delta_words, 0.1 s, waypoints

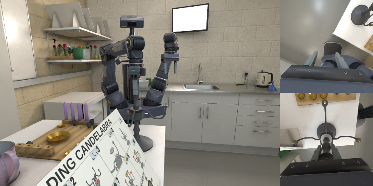R -20 153 776, 0 100 0, 17 0 99, 33. L 204 87 1112, 2 99 -11, -97 0 -22, 60. Base. Camera 1330, 0 20 98, 100 1 0

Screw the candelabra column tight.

R left 1 up 1 near 1 cw 10 open 11 L left 1 B500500500
